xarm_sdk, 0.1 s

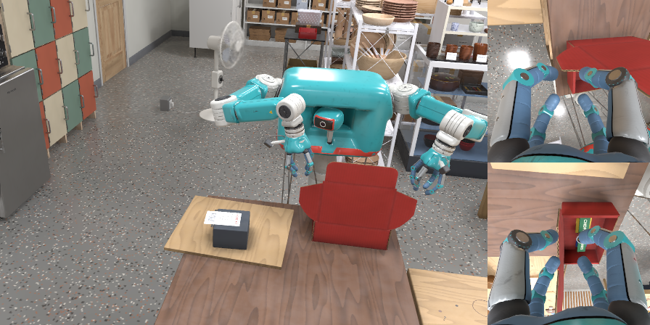R 512 -131 256, -1 24 -97, -67 72 18, 37, tips 0 -26 123, 25 0 123, 0 25 123, -25 0 123. L 552 235 252, -1 -26 -97, 65 -73 18, 38, tips 0 26 123, 26 0 123, 0 -26 123, -26 0 123. Base. Camera 1861 -228 940, -89 -6 -45, -8 100 4
right.set_servo_cartesian([512.2, -131.4, 255.6, 169.4, 8.6, -138.9])
right.set_gripper_position(250)
right.move_thumb(0.0, -25.5, 122.9)
right.move_index(24.8, 0.0, 122.5)
right.move_middle(0.0, 25.0, 122.9)
right.move_ring(-25.1, 0.0, 122.8)
left.set_servo_cartesian([552.1, 234.5, 252.2, 169.2, 10.2, 39.8])
left.set_gripper_position(255)
left.move_thumb(0.0, 25.5, 123.0)
left.move_index(25.6, 0.0, 123.2)
left.move_middle(0.0, -25.7, 123.0)
left.move_ring(-25.8, 0.0, 123.1)
base.move(0.0, 0.0, 0.0)

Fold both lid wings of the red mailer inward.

right.set_servo_cartesian([529.6, -132.8, 253.3, 168.9, 9.2, -140.0])
right.set_gripper_position(256)
right.move_thumb(0.0, -25.9, 123.1)
right.move_index(25.5, 0.0, 122.7)
right.move_middle(0.0, 25.5, 122.6)
right.move_ring(-25.2, 0.0, 122.6)
left.set_servo_cartesian([552.4, 235.1, 251.8, 169.2, 10.2, 39.8])
left.set_gripper_position(254)
left.move_index(26.3, 0.0, 123.5)
left.move_middle(0.0, -26.3, 123.4)
left.move_ring(-26.3, 0.0, 123.6)
